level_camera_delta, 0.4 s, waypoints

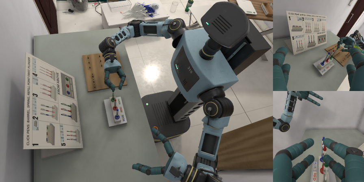R -11 671 362, 27 17 -95, -96 0 -27, 16, tips 18 -16 131, 19 16 131, -19 16 131, -19 -16 131. L 107 568 73, -79 30 54, 45 -32 83, 112, tips 19 66 131, 19 -66 131, -19 -66 131, -19 66 131. Base. Camera 875, 11 88 45, 99 -12 0

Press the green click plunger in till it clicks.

R500511501500500500499t500501500i500500500m500501500r500500500 L500500500500500500500 B500500500
